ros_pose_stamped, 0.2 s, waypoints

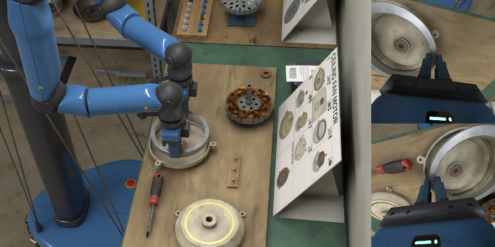R 365 -187 81, 0 1 -100, 0 100 1, 15. L 363 -26 80, 0 0 -100, -1 100 0, 15. Base. Camera 640 -1313 1436, -14 67 -73, 99 15 -6
right_pose: {position: {x: 0.3647, y: -0.1868, z: 0.0808}, orientation: {x: -0.002, y: 1.000, z: 0.003, w: 0.001}}
right_gripper: {position: 0.0150}
left_pose: {position: {x: 0.3625, y: -0.0261, z: 0.0800}, orientation: {x: 0.006, y: -1.000, z: -0.002, w: 0.002}}
left_gripper: {position: 0.0149}
base: {forward: 0.0000, left: 0.0000, turn_left: 0.000}

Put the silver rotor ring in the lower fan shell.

right_pose: {position: {x: 0.3633, y: -0.1984, z: 0.0776}, orientation: {x: -0.002, y: 1.000, z: 0.000, w: 0.001}}
right_gripper: {position: 0.0005}
left_pose: {position: {x: 0.3623, y: -0.0382, z: 0.0777}, orientation: {x: 0.006, y: -1.000, z: 0.001, w: -0.001}}
left_gripper: {position: 0.0000}
base: {forward: 0.0001, left: 0.0002, turn_left: 0.000}
